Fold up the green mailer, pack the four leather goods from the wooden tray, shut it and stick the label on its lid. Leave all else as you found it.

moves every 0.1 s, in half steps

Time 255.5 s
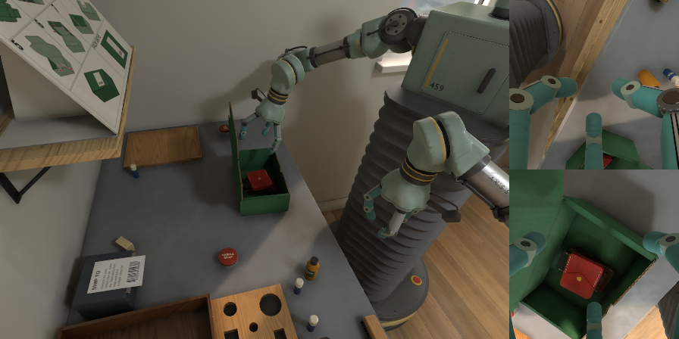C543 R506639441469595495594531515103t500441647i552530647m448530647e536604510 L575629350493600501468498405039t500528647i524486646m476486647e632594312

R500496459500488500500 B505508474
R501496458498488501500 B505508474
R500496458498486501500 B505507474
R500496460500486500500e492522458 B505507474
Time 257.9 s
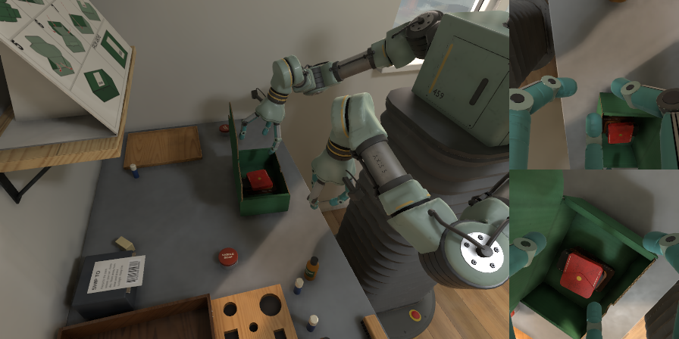C543 R505639441470595495594531515103t500441647i552530647m448530647e557614498 L542629368494600504430498428039t500528647i524486646m476486647e579594309

R500496468500490500500 B504506480
R502494470499490502500e494510467 B504506481
R500496468499490502500e493512467 B503505482
R500496471500492500500e494510470 B503505482
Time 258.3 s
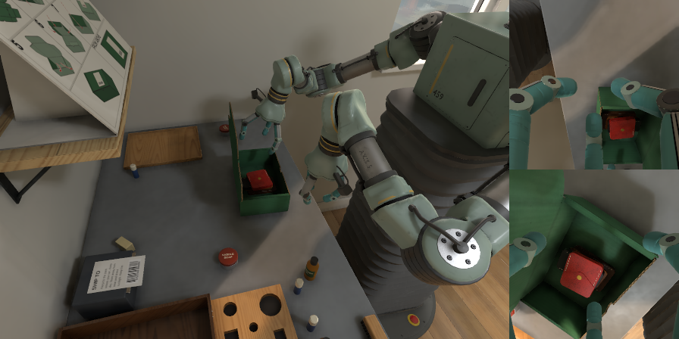C543 R506639441469595495594531516103t500441647i552530647m448530647e559615496 L539629371494600504426498432039t500528647i524486646m476486647e572593310

R500498474500492500500 B503505483
R500496474500492500500 B503505483
R501498475500492500500 B503504484
R501496475500492500500 B503504485
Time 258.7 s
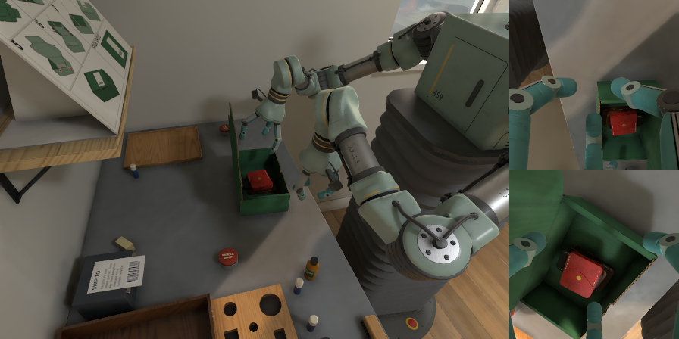C543 R506639441470595495594531516103t500441647i552530647m448530647e561615494 L536629375494600504423498436039t500528647i524486646m476486647e566593312

R501496478500494500500 B503504486
R500496479500494500500 B503504487
R500496479500494500500 B503504488
R501496480499494502500 B502504489
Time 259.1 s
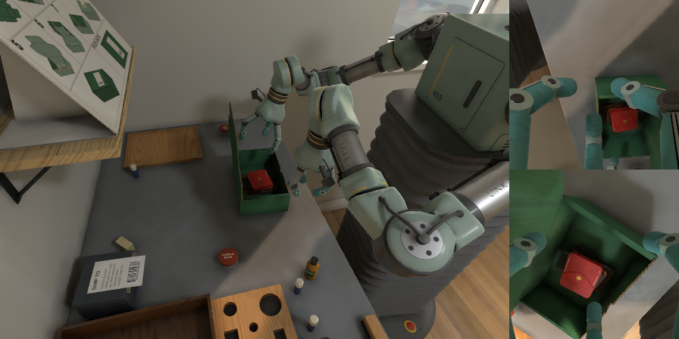C543 R506639441470595495594531516103t500441647i552530647m448530647e562615493 L534629377494600504421498439039t500528647i524486646m476486647e562593313

R501496480499494502500 B502503489
R502496483 B502503490
R503496486500496500500 B502503491
R502498487500496500500 B501502492
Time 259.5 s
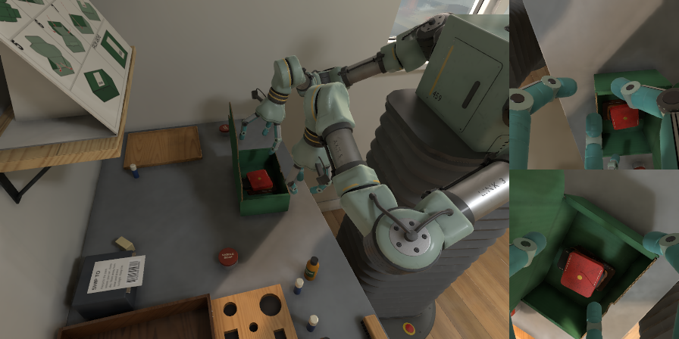C543 R506639441469595495594531515103t500441647i552530647m448530647e563616492 L532629379494600505419498441039t500528647i524486646m476486647e558593314

R502498487502496501500 B501502492
R501498489502496501500 B501502493
R502496492 B501502494
R502496492500498500500 B501501496
